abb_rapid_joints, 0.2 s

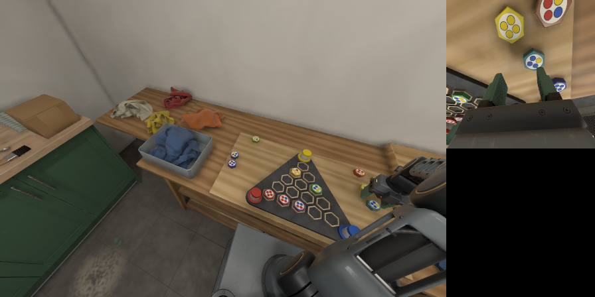R joints 36 27 101 0 53 -21, 432 -270 73, -1 1 -100, -25 -97 0, 56. Torso joints 511. Base. Camera 12 194 635, 60 23 -76, 36 -93 0
MoveAbsJ [35.8,26.8,100.9,-0.2,53.0,-21.3], vmax, fine, tool0;
g_MoveTo 56.0;
Set_torso [511.4];
Set_base [0.0,0.0,0.0];

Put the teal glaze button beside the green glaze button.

MoveAbsJ [38.1,30.6,97.5,-0.5,52.1,-21.9], vmax, fine, tool0;
